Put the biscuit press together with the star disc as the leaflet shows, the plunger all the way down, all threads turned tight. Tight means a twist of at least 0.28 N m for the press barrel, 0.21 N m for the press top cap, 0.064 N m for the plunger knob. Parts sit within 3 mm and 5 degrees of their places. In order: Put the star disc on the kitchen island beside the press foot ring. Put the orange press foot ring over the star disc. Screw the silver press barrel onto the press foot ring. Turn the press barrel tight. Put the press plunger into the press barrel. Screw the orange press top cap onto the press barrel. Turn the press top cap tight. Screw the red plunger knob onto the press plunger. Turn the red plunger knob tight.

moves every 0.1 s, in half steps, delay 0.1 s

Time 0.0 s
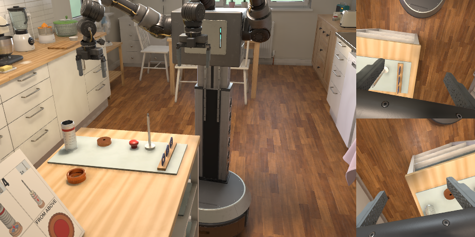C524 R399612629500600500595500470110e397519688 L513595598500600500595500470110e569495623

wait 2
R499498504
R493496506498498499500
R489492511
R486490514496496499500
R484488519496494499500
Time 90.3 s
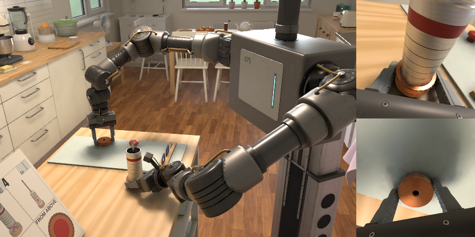C524 R416669574500600500408500461063e462567600 L456670503429542556562500578065e515611407

hold
R500500500500500500495
hold
R500500500500500500495
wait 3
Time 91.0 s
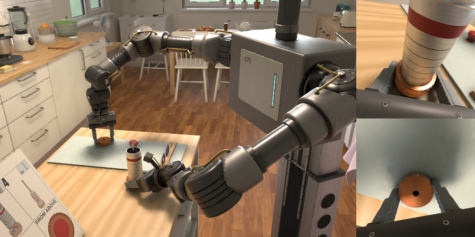C524 R416669574500600500408500461059e462567600 L456670503429542556562500578065e515611407

hold
hold
R499502502
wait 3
R503492499
R503482497500498500500
R512464486500492500500
R523452470500484500500
R541440447500474500500
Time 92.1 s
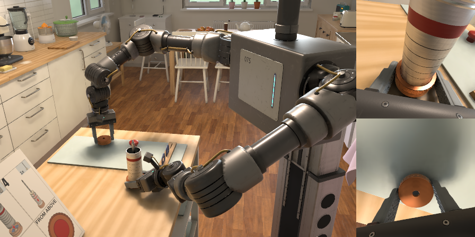C524 R416666573500600500409500459059e463566600 L455670503429542556562500578065e515611407

R554434431500468500500
R566432417500460500500
R571432410501456498500e499452482
R574434407501454498500e495450470
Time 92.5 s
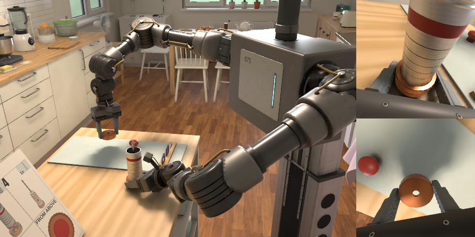C524 R425655562499600500418499442059e464558601 L455670503429542556562500578065e515611407

R573434404501454498500e492448460
R576436403501454498500e491450453
R576434403499454497500e491452447
R575434405499454497500e493448437
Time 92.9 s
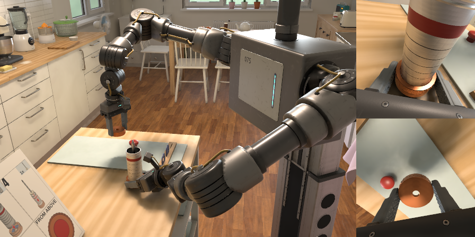C524 R439642544499600500439500421059e463549595 L455670503429542556562500578065e515611407

R574436407501454498500
R567442415501458498500
R560450425501464498500
R544462444499472497500
